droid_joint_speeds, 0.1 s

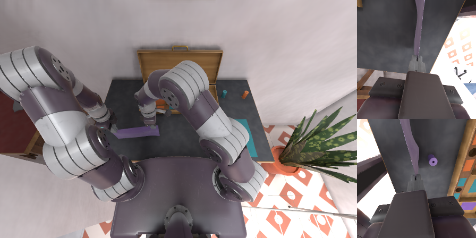R joints -48 41 2 99 4 39 -50, 337 135 935, -5 1 -100, 99 9 -5, 2. L joints 29 14 25 118 -4 26 -114, 314 339 935, -6 0 -100, -100 -3 6, 2. Torso joints 717. Base. Head 0 60. Camera 8 2 1576, 50 0 -87, 0 -100 0

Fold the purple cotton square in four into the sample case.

[0.43, -0.26, 0.14, 0.37, 0.03, -0.07, -0.95, 0.94, -0.65, -0.29, 0.13, 0.41, 0.12, -0.05, 0.88, 0.95, 0.000, 0.000, 0.000, 0.00, 0.00, 0.00]
